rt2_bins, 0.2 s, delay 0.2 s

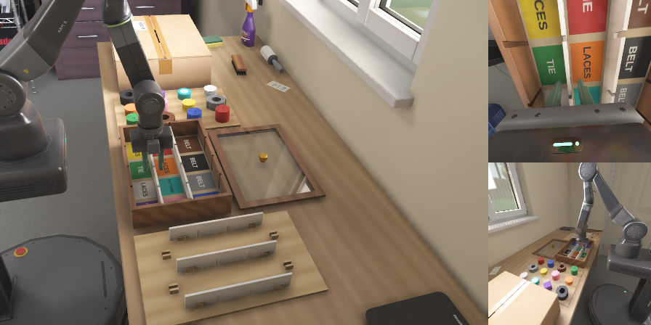R 405 -66 48, 0 0 -100, 100 -2 0, 30. Base. Camera 290 -1059 853, 29 73 -62, 95 -31 8

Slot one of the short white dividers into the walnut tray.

0 130 122 156 128 128 117 185 128 128 128
